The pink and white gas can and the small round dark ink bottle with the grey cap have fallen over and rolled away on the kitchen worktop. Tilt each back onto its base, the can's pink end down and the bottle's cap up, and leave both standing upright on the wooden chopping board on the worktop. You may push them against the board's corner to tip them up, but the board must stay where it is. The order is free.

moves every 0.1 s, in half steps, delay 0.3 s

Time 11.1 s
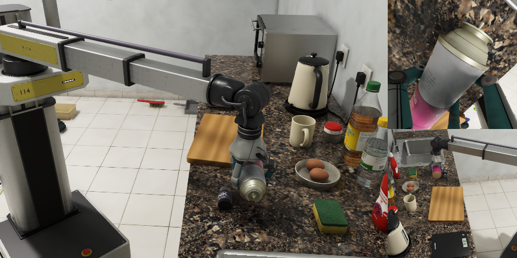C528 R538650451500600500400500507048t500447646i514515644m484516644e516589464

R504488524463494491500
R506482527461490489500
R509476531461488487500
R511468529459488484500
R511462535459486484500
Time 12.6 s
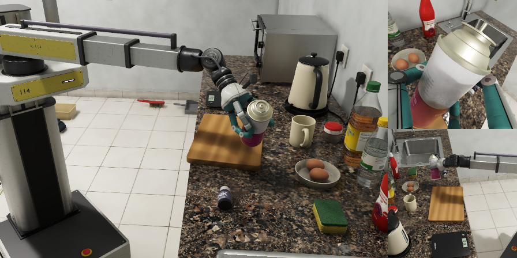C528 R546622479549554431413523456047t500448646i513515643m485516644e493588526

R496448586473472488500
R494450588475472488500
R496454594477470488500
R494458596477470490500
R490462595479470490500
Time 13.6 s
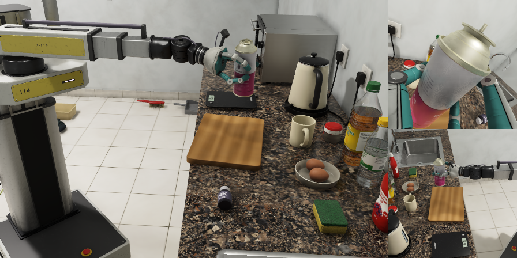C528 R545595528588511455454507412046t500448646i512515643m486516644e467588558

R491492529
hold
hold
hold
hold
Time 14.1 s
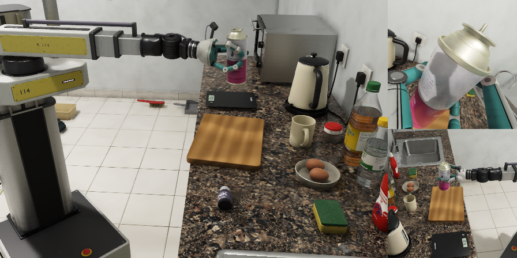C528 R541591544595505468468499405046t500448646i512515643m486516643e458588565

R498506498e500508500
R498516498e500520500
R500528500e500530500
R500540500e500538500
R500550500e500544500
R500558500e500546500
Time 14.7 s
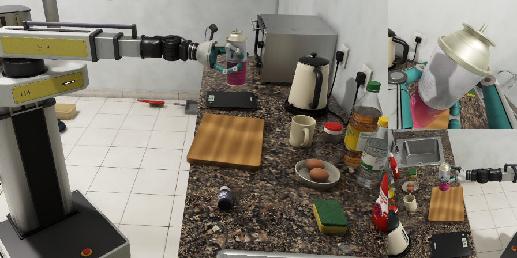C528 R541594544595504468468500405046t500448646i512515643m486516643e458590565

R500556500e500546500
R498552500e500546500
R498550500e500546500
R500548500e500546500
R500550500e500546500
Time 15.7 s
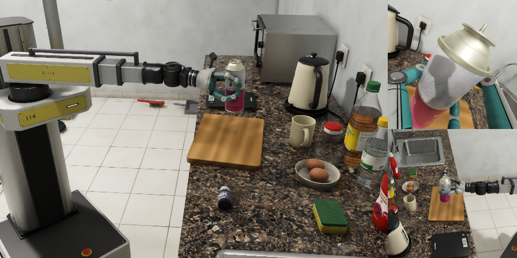C528 R541619544595506468468500405046t500448646i512515643m486516643e458614565

R500550502e500546500
R498550502e500546500
R498548500e500546500
R500540500e500546500
R500528500e500536500
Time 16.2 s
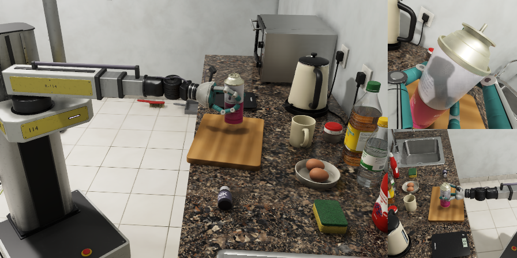C528 R541631544595506468468500405046t500448646i512515643m486516643e458627565

R500516500e500520500
hold
hold
Ri494489496m504489496
hold
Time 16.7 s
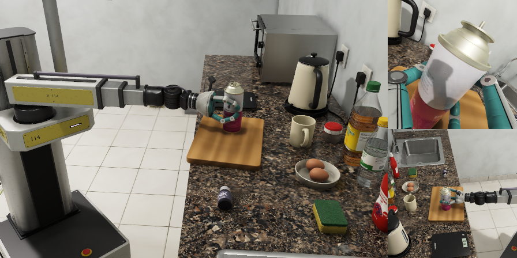C528 R541639544595504468468500405044t500448646i512515643m488515643e458636565

hold
R502502500t500507500i497495498m502495498
Rt500499500i500500499m500500501
Ri501500500m499500500
Rt500499500i501500500m498500500
Ri501500500m498500500
Rt500499500i502500500m498500500
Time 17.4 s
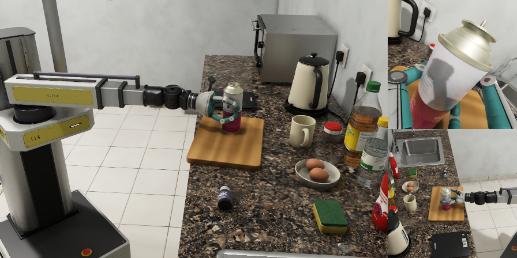C528 R541639544595505468468500405045t500448646i512515643m489516642e458636565

Rt500495500i506502501m494502501
Rt500491501i518506503m482506503
Rt500489500i525508503m475507503
Rt500489501i527510503m473509503
Rt500490500i524510501m476509501
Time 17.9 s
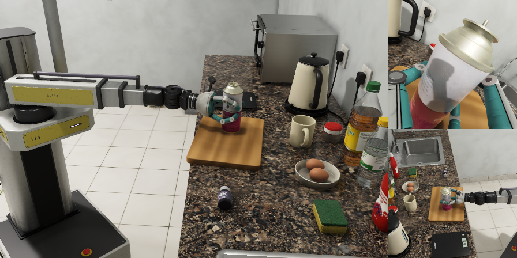C528 R541639544595505468468500405050t500445646i514516643m486517643e458636565

Rt500490500i519509500m481508500
Rt500490500i515507500m485507500
Rt500491501i512506500m488506500
Ri510505500m491505500
Rt500495500
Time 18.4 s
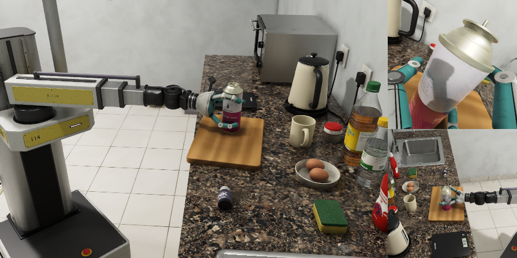C528 R541639544595505468468500405101t500430647i545527647m455527647e458636565

Rm497502500
Rt500500499
Rt500502500
Rt500503500
Rt500503500
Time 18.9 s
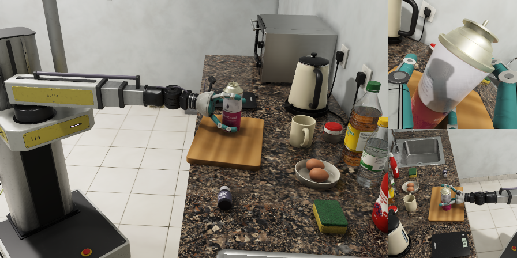C528 R541639544595505468468500405133t500418647i561535647m440535647e458636565

Rt500503500
Rt500503500
Rt500503500
hold
Rt500502500
Rt500502500
Rt500503500
R483500507t500503500
R456500516
R434500524
R427504526500500502500
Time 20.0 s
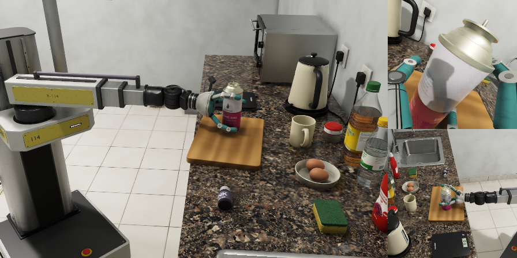C528 R541639544595505468468500405128t500427647i561535647m439536647e458636565

R430504524
R430502522
R444500517
R473500510
hold
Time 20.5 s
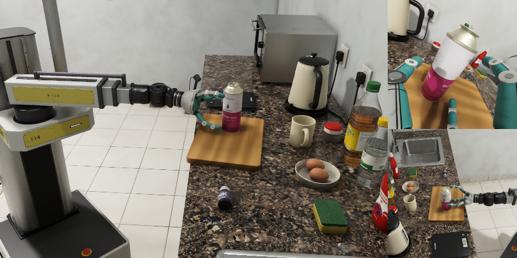C528 R526640549595506468468499405126t500429647i561535647m439536647e443636570

hold
hold
R500496502
R500484502e498484500
R500466500e498466498
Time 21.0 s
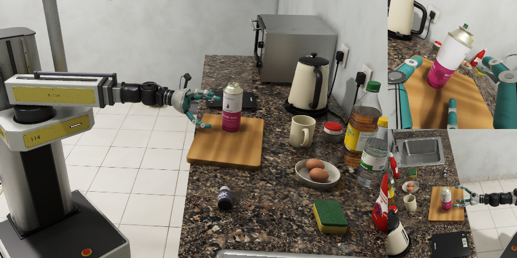C528 R519640551595506468468499405126t500429647i561535647m439536647e435636572

R500450498e500454498
R500448500e498454498
R500454500e498454500
R498468500e498466500
hold
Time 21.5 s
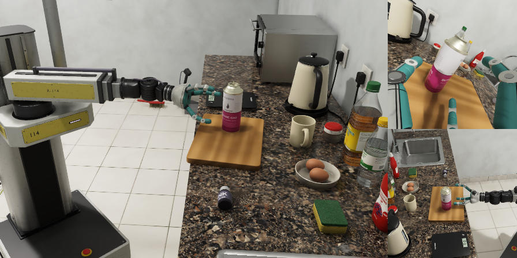C528 R519634551595505468468499405126t500429647i561535647m439536647e436630572

hold
hold
hold
R482502478496506504500i499500500
R464508455493514507500t500503500i496498500m503498500
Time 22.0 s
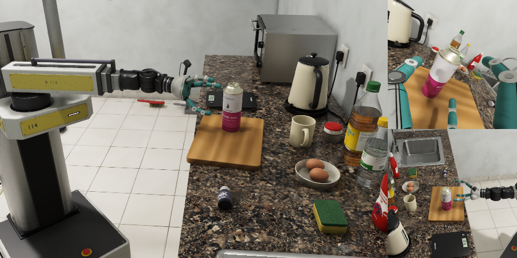C528 R519627551595506468468499405126t500429647i561535647m439536647e435624572

R454510428493524509500t500507500i493496500m506496500
R456516410493532513500t500510500i491495500m509495500
R467520397495538516500t500510500i490494500m510494500
R483526396501540516500t500507500i490494500m510494500
R499532394505542516500t500505500i490494500m510494500
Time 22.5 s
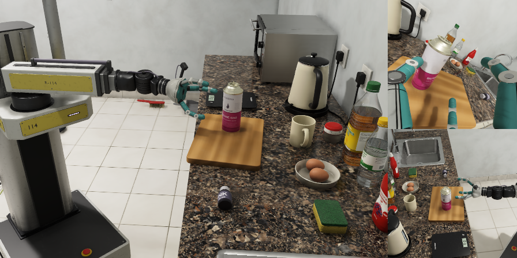C528 R513628543591508459459494409120t500431647i558534647m441534647e432624569

R507536392506544519500t500505500i490494500m510494500
R517534393506544519500t500506500i490494500m510494500
R525534400506542521500t500508500i490494500m510494500
R530534408508538521500t500508500i490494500m510494500
R530532414508536519500t500508500i496497500m504498500
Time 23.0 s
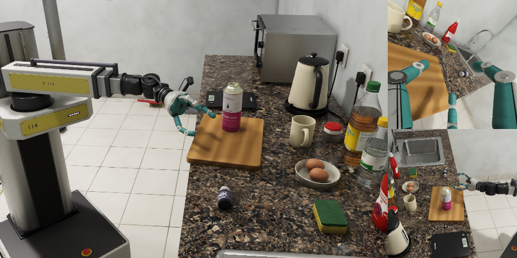C528 R508636514569520430431486429090t500443647i544525646m456526647e441624560

R529528418508534519500t500509500i496498500m505497500
R533528425508530521500t500510500i498499500
R533526427508528521500t500502499i497498499m503498499
R533524427508526521500t500506498i490494497m510494497
R530520428508524523500t500503500i499500500m501500500
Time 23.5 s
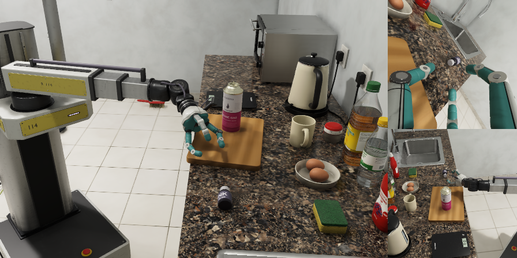C528 R515645489536534413414476454066t500455647i533519647m466519647e468624547

R526518432508522523500t500503500i498499500m502499500
R525516446508516519500t500508499i493496498m507496498
R517512461507512513500t500501500i503502501m497502501
R508504479503506506500i504502501
R503500492
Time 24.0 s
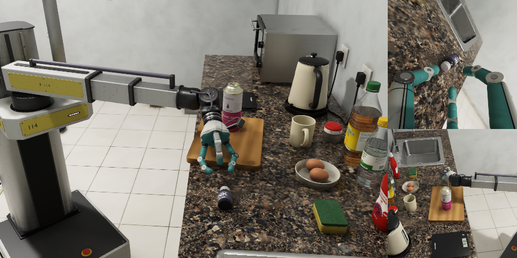C528 R523651470508545411412461473053t500463646i528516646m472516646e493624531

hold
hold
hold
R499506494504502500500
R497510484506504501500
R504516476510504499500
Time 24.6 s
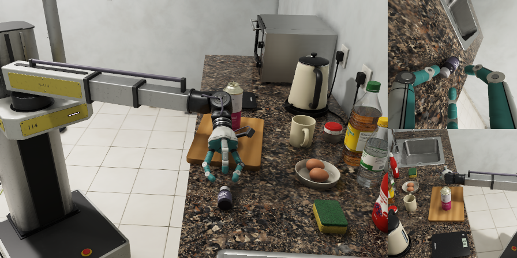C528 R525653464500547412413456476056t500464646i531518646m469518647e500624525

R500520474512506499500
R502524474514506499500
R500522474514506499500
R500520480512506499500
R497512484508504501500
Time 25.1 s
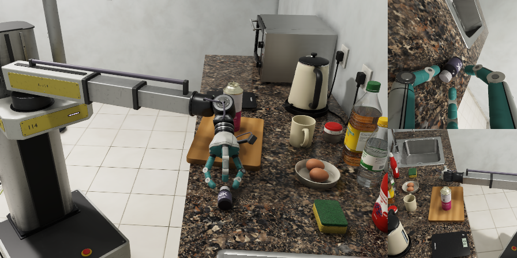C528 R525657459497554416412458476056t500464646i531518646m469518647e502624520

R499504492
hold
R500498500
hold
hold
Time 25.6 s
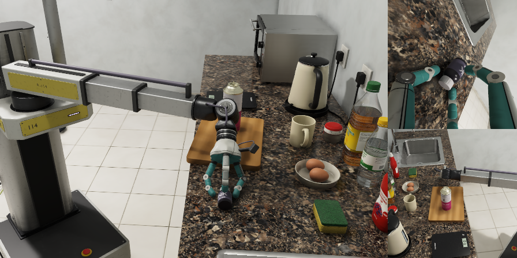C528 R525660455494560420412460476056t500464646i531518646m469518647e505624513

R500500500t500501500i499499500m502499499
Rt500504500i496498500m505497499
Rm505497500
Rt500504500i496498500
Rt500504500i496498500m503498500
Rt500504500i496498500m504497500
Rt500504500i496498500m504497500
Rt500504500i496498500m504498500
Rt500504500i496498500m504498500
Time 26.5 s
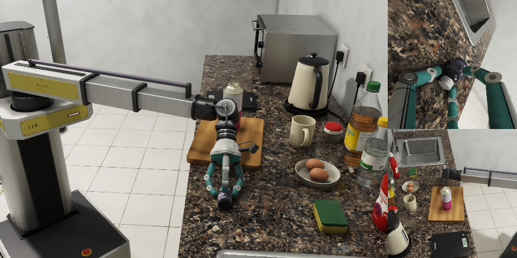C528 R525660455494560420412460476045t500469646i526515646m474515647e505624513

Rt500504500i496498500m504498500
Rt500504500i496498500m504498500
Rt500504500i501500500m504498500
Rt500501500i497498499m503498499
Rt500504498i492495496m507496496
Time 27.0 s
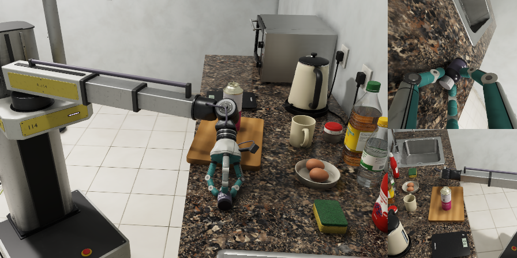C528 R525660455494560420412460476033t500475646i521512647m480512647e505624513

Rt500505498i490494496m508495496
Rt500508497i489494496m510494496
Rt500509497i488494496m510494496
Ri488493495m511493495
Rt500506497i491495496m508495496
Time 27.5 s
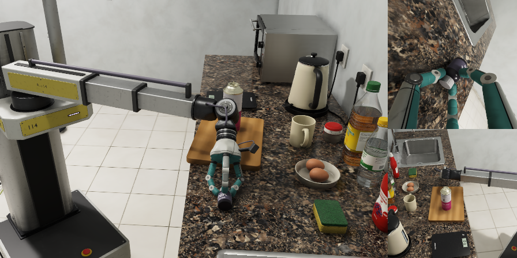C528 R525660455494560420412460476029t500477646i520511646m482511646e505624513

R500500500t500508497i489494495m510493495
R500494500i488493495m511493495e500492498
R500484500t500506498i492495497m508495496e500482498
R500472500m508494496e500470498
R500460500t500507498i495497498e500462500
R500448500t500507497m508493496e500456502
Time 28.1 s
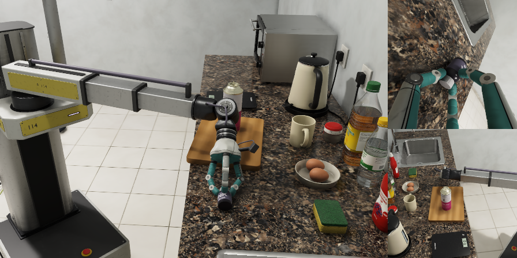C528 R525660455494559420412460476028t500477646i519511646m482511646e505623513

R500438500e500454504
R500442500e500454504
R502448500504500498500t500508497m509492495e500454500
R500448500i494497497e500454500
R500448500e500454500
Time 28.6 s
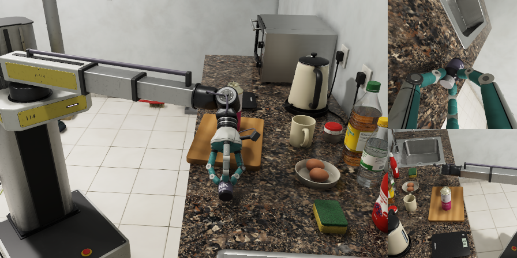C528 R525649455494559419412459477026t500477646i517510646m482511646e505613513

R500450500m509491495e500454500
R500448500e500454500
R500446500e500454502
R500446500i495497498e500454502
R500448500m510491494e500454500
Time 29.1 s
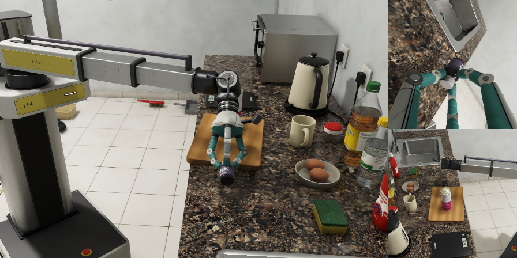C528 R525637456494559419411460477026t500477646i516510645m482510646e505600513

R500450500t500509496e500454500
R498448500m510490494e500454500
R498452500e500454500
R500460500e500454496
R500474500e500468496
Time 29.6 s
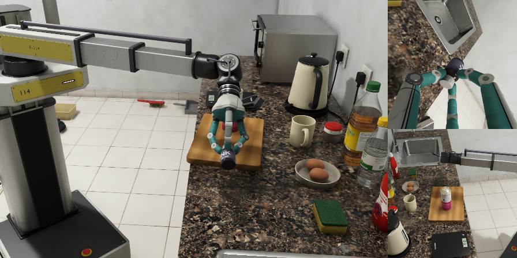C528 R525624456494559419411460477026t500477646i516510645m482510646e505588513

R500488500e500486498
hold
hold
R499516510510502499500
R496536524522506496500i496497499m510489494
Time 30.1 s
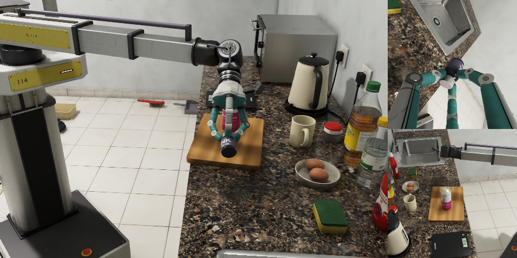C528 R525616456495560420411460476026t500477646i516510645m482510647e505579513

R495552538535510493500
R498558546541510492500i496497498m511489493
R501558556545510492500t499510496i495497497
R505552559545508492500
R506546567547508492500i496497498
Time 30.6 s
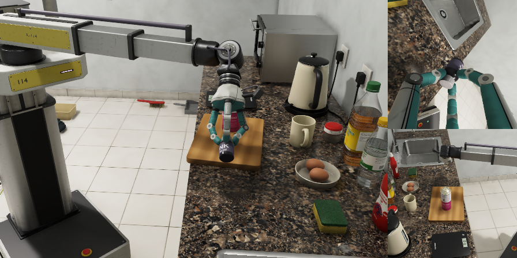C528 R524623460493571430410466474026t500477646i516510646m481510647e505579512

R504540569547508494500
R508532571547506494500
R514524573547504492500
R513516575547504492500
R509508577547504494500
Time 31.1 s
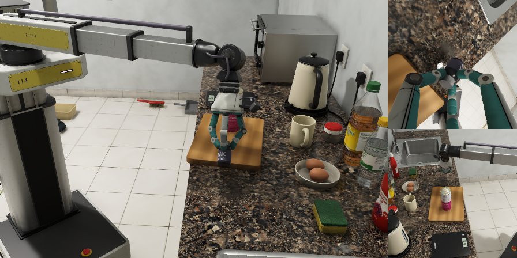C528 R525636478494593465406483471026t500477646i516509645m481510647e505579508

R509500577547502494500t499510496i497498499m511489493
R515492576547502492500
R516484574547500492500
R514476567545498492500
R509476555537498493500
